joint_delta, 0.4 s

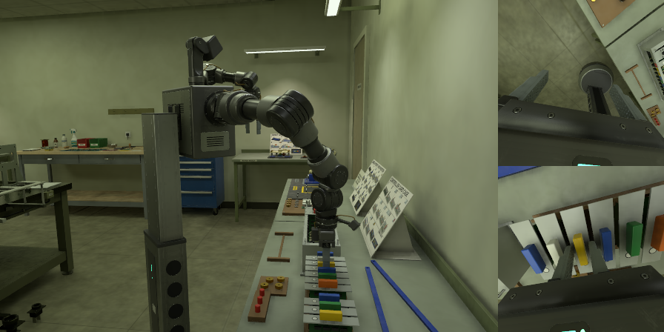R joints 78 95 -129 103 -41 -9 -48, 207 -619 125, 0 0 -100, -62 -78 0, 28. L joints 132 40 -130 100 -74 28 143, 520 361 478, 0 0 -100, 0 -100 0, 110. Torso joints 921. Base. Camera -549 -1491 605, 48 86 -15, 87 -49 -2

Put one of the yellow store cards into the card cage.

R499498499499501500501472 L500500500499500500500500 B500500500
